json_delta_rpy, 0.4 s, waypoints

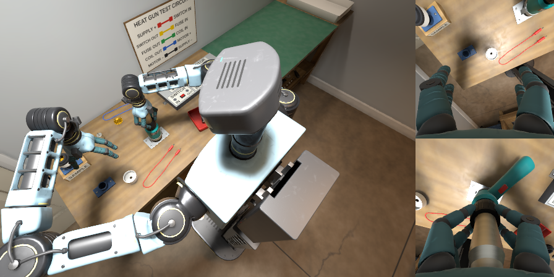R 519 48 154, 0 0 -100, 37 -93 0, 30, tips 19 -22 130, 19 24 130, -19 25 131, -19 -24 131. L 444 296 272, 0 0 -100, -47 -88 0, 112, tips 18 66 131, 19 -66 131, -19 -67 131, -19 66 131. Base. Camera -34 214 887, 35 -35 -87, -72 -70 -1

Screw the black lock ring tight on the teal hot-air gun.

{"right": {"position": {"x": -0.2, "y": -1.9, "z": 0.2}, "rotation": {"roll": 0.3, "pitch": -0.3, "yaw": -32.3}, "grip": 0.29, "thumb": {"thumb_x": 0.0, "thumb_y": -2.5, "thumb_z": 0.1}, "index": {"index_x": 0.0, "index_y": 3.2, "index_z": 0.0}, "middle": {"middle_x": 0.0, "middle_y": 3.3, "middle_z": 0.1}, "ring": {"ring_x": 0.0, "ring_y": -3.0, "ring_z": 0.1}}, "left": {"position": {"x": -0.4, "y": -0.5, "z": 0.3}, "rotation": {"roll": 0.1, "pitch": 0.0, "yaw": 0.0}, "thumb": {"thumb_x": 0.0, "thumb_y": 0.2, "thumb_z": -0.1}, "middle": {"middle_x": 0.0, "middle_y": 0.3, "middle_z": -0.4}, "ring": {"ring_x": 0.0, "ring_y": 0.2, "ring_z": 0.0}}, "base": {"forward": 0.1, "left": 0.1, "turn_left": 0.0}}
